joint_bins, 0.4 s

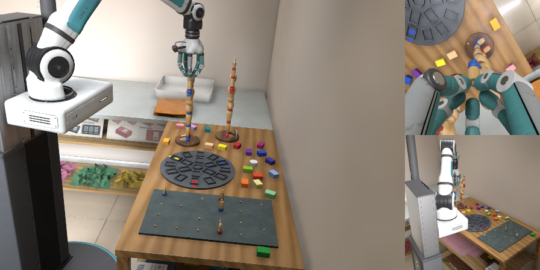R joints -58 30 87 0 62 -43, 374 504 342, 0 1 -100, -18 98 1, 17, tips 0 -16 145, 16 -5 146, 10 13 146, -10 13 146, -16 -5 146. Torso joints 723. Base. Camera 810 -1036 790, -21 89 -41, 96 26 6

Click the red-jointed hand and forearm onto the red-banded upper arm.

150 113 152 126 120 111 33 128 128 128 129 128 128 128 128 128 128 128 128 127 127 129 128 128 128 128
